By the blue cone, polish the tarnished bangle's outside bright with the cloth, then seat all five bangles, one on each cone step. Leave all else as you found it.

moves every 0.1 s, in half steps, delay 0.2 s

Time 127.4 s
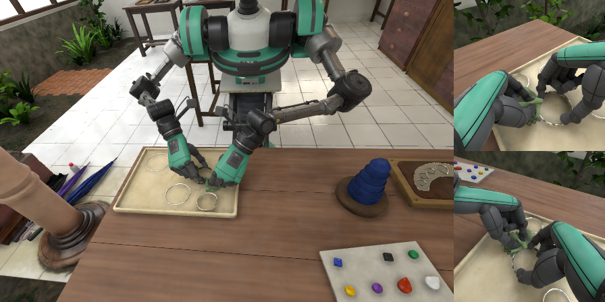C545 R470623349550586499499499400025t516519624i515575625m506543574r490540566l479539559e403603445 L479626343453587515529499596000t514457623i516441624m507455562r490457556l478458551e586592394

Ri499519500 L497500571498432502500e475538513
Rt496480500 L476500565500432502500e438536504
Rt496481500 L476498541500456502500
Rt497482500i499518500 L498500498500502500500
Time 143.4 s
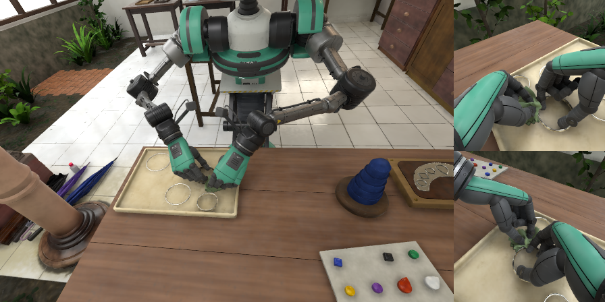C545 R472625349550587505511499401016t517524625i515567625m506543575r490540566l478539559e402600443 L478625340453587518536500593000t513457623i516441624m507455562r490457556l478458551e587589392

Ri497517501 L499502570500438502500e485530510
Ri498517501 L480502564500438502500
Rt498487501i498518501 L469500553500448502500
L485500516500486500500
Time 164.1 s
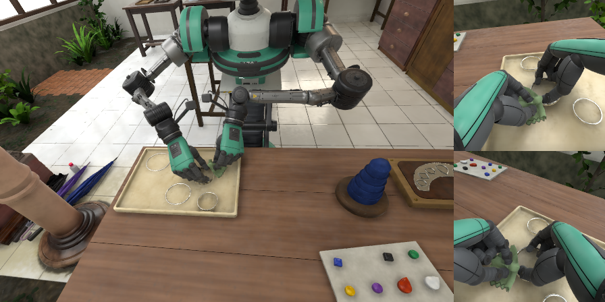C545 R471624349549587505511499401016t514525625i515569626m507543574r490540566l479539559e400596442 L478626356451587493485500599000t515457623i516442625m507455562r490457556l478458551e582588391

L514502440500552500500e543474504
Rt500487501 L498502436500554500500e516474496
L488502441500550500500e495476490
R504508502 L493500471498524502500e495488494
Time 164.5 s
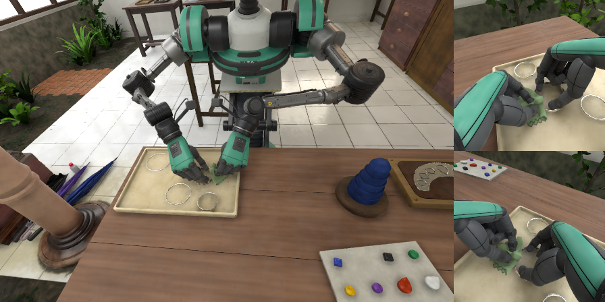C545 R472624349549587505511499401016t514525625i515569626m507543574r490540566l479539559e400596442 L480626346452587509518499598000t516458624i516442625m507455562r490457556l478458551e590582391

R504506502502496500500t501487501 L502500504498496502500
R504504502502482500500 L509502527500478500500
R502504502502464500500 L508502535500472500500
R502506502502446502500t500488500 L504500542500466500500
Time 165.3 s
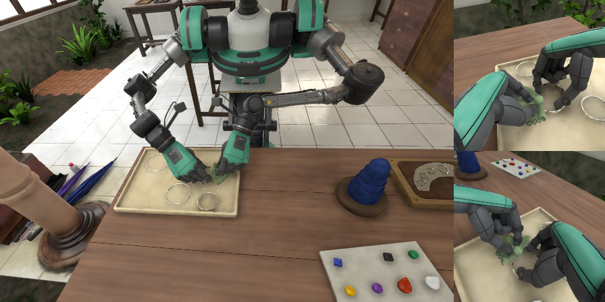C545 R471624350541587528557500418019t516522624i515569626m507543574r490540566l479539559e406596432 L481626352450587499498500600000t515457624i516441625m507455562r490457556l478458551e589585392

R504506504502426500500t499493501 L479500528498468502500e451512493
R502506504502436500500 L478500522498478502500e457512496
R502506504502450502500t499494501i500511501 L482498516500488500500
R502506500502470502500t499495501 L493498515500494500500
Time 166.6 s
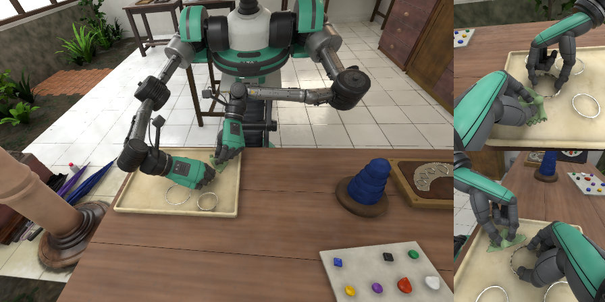C545 R470624348516587547595500468020t516523624i515574626m507543574r490540566l479539559e425589412 L479625361452587488476500597000t515457624i516441625m507455562r490457556l478458551e582588391

R498490498t498498500 L511500493500508500500
R498486498500510502500i500499500 L515498486500512500500
R498486500500522500500t500501500i501496500 L514498482500516500500
R496492502500536500500t501503500i501495500 L514500480500518500500
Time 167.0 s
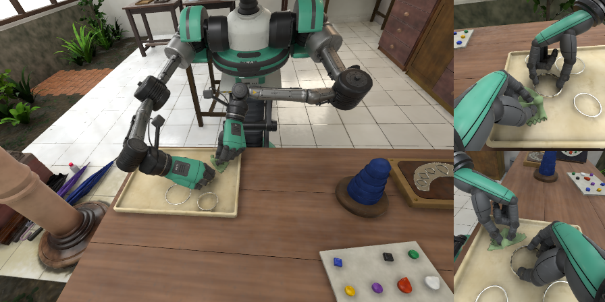C545 R470623348516587547595500468022t514522625i514574626m507543574r490540566l479539559e424589412 L481625360451587490480500598000t515457624i516441625m507455562r490457556l478458551e585588391

R494498503500550500500t501503499 L514500476500520500500
R494500503500566500500e431522569 L512500475500520500500
R494502503498578500500 L511500473500520500500e524482502
R494502505498586502500 L509500471500520500500
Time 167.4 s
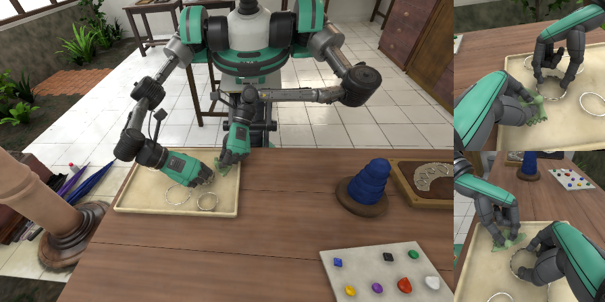C545 R469621348529587541581501442017t515524625i515570626m507543574r490540566l479539559e413593422 L484625355451587497493500600000t515457624i516441625m507455562r490457556l478458551e591586393

R497500506498590500500 L505498471500520500500
R499502508498590498500 L503500474500518500500
R501508508498584498500 L499500474500518500500
R503510506500572498500 L500502478500514500500
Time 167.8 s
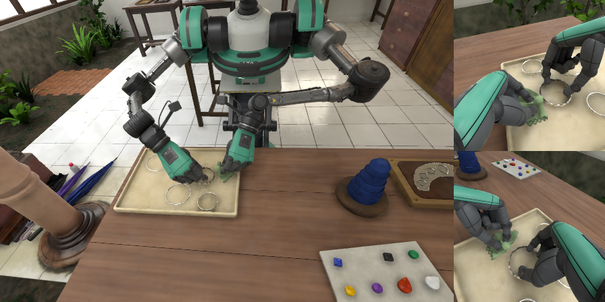C545 R469622348546587516532500405017t515525624i515569626m507543574r490540566l479539559e400593439 L485625350451587504507500600000t515457624i516441625m507455562r490457556l478458551e594583393

R502510504500558498500 L498500482500512500500
R500508502500534500500 L499500488
hold
R500500498500502500500
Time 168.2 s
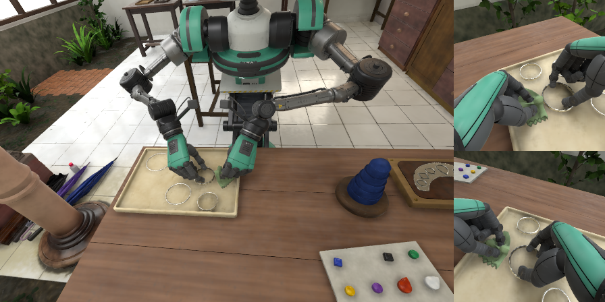C545 R469624348549587492484500401017t515525624i515569626m507543574r490540566l479539559e398594444 L485625345451587509517500598000t516457624i516441625m507455562r490457556l478458551e594582392

hold
R502500500
R510502501 L492502499500502500500
R518502502 L484504498
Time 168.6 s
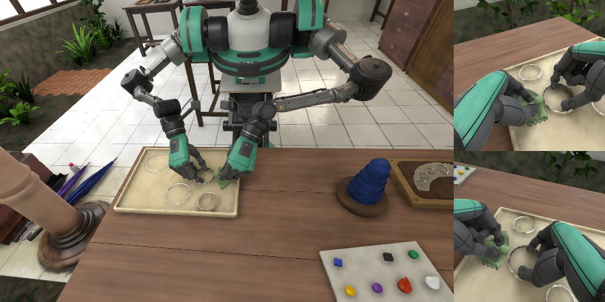C545 R469624348549587492483500401017t515525624i515569626m507543574r490540566l479539559e398595444 L485625345451587509517500598000t516457624i516441625m507455562r490457556l478458551e594582392

R514502503 L480502502
R506500501500498500500 L482500506500498500500
R502500502500484500500 L489500515500490500500
R502502500500470500500 L496500522500482500500
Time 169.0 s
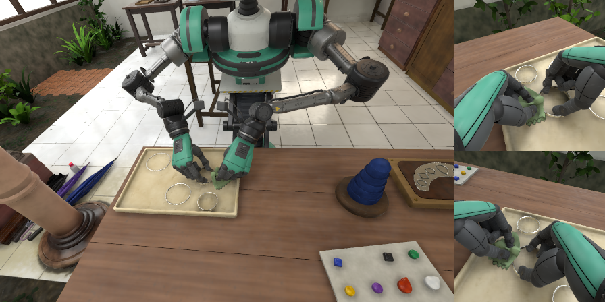C545 R472624348549587492484500401016t515525624i515569626m507543574r490540566l479539559e399596443 L482625346451587509518500598000t516457624i516441625m507455562r490457556l478458551e591582391

R500502500500462500500 L495502535500474502500e490510499
R500502500500464500500t501499501 L492502541500464502500e478514498
R502504500500476500500i500502500 L481500548500454500500e451520493
R502506500i500503500 L474498545500452500500e435522493
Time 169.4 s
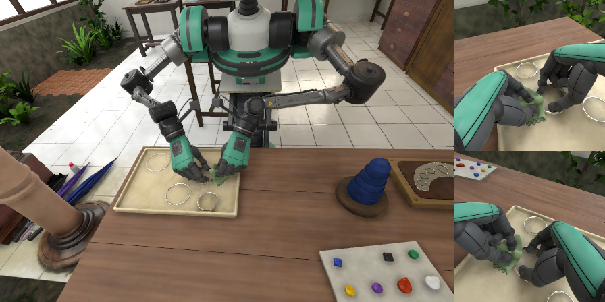C545 R472625349549587503507500400014t514526624i515567625m507543574r490540566l479539559e399594442 L481626351450587500500500600000t515457624i516441625m507455562r490457556l478458551e589584391

L489500515500486500500e480508498
Rt501497501 L510502475500528500500e535488505
Rt501495501i499504500 L521502446500552500500e555474504
L514502436500558500500t501489496
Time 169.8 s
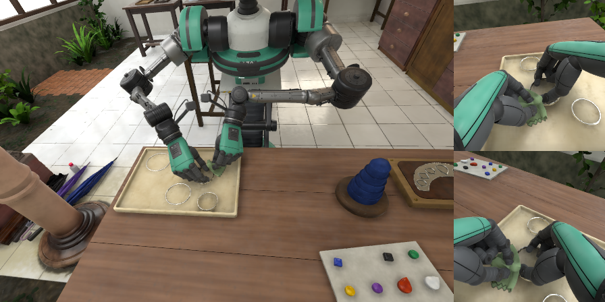C545 R471625349549587505512499401012t515529624i515567625m507543574r490540566l479539559e399594442 L479626354451587495490500599000t515458624i516442625m507455562r490457556l478458551e585586391

Rt501493501 L496502436500560500500
Rt501492501i500505501 L484502443500550500500
Rt501492501 L494502484500512500500
R502504502t501492501 L509502533500470500500e511508505
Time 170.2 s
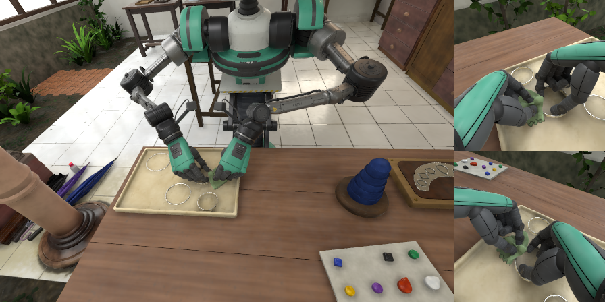C545 R472625349549587505511499401012t515528624i515567624m507543574r490540566l479539559e399594442 L479625343453587515529500596000t515458624i516442625m507455562r490457556l478458550e589580390

Rt500492501i499507502 L510502561500448502500e505520508
Rt500491501 L498500564498442502500e480526502
Ri499508502 L482500560498442502500e449528495
Rt500491501i499508501 L473500547500448500500e435524493
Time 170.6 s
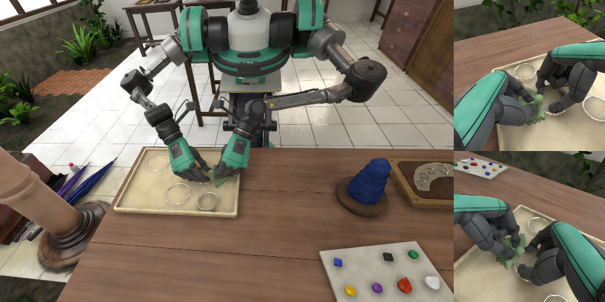C545 R472625349549587505511499401013t516527624i515566625m507543574r490540566l479539559e399594442 L481626351450587501501500600000t515457623i516441625m507455562r490457556l478458550e589583391

Ri499509501 L489500513500488500500e480506498
Rt500490501 L512502475500530500500e537486504
Ri499509501 L521502448500552500500
Rt501489501 L514502436500556500500
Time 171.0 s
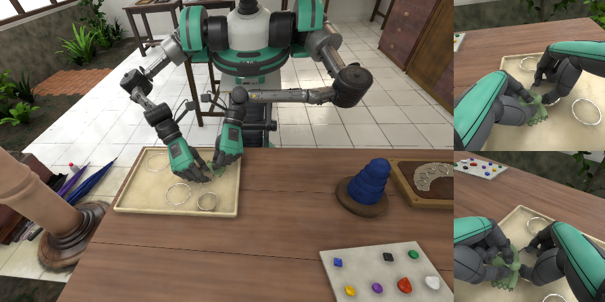C545 R471625349549587505511499401013t515527624i515568625m507543574r490540566l479539559e399594442 L479626354451587495491500600000t515458624i516442625m507455562r490457556l478458550e586585391

Rt501488501 L493504434502558500500
Ri499510501 L484504443500550500500
Rt500488501 L495502486500512500500e498488496
Ri498510501 L509502533500470500500e511506505
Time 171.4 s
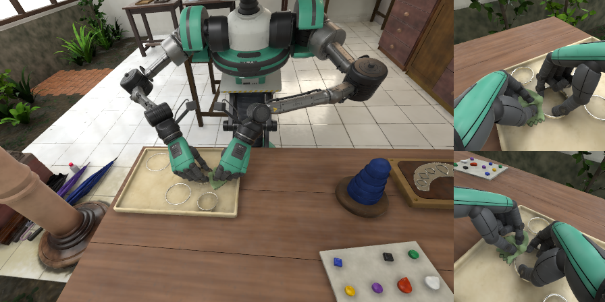C545 R472625349549587505511499401014t516526624i515567625m507543574r490540566l479539559e399594442 L479625342453587515531500595000t515457624i516442625m507455562r490457556l478458550e589579390

Ri498511501 L510502561498446500500e505522508
Ri498512501 L499500566498442502500e480530502
L482500560500442502500e449528495
Ri498512501 L473500547500448502500e435524491
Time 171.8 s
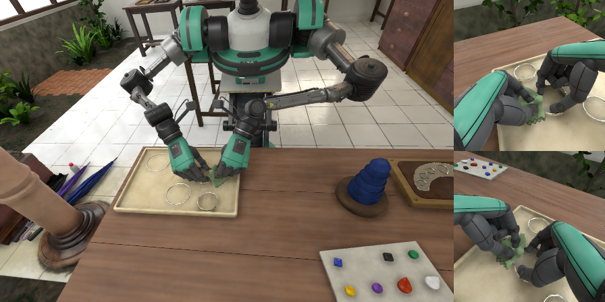C545 R472625349549587505511499401015t516525624i515567625m507543574r490540566l479539559e399594442 L481626351451587501501500600000t515457623i516441625m507455562r490457556l478458550e589582391

Ri498513501 L489500513500486500500e479506496
Rt500488502 L512502475500528500500e537488504
L519502446500552500500
L512502437500558500500
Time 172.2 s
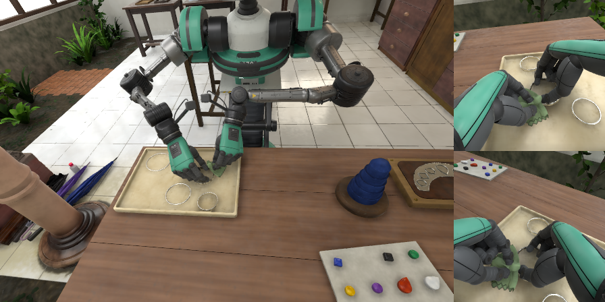C545 R471624349549587505511499401015t515526624i515569625m507543574r490540566l479539559e399594442 L479626354451587496490499600000t515457624i516442625m507455562r490457556l478458550e586584390

L495504434500558500500
Rt501486502 L482504440500554500500
Ri499511502 L484502461498534502500
L492502485
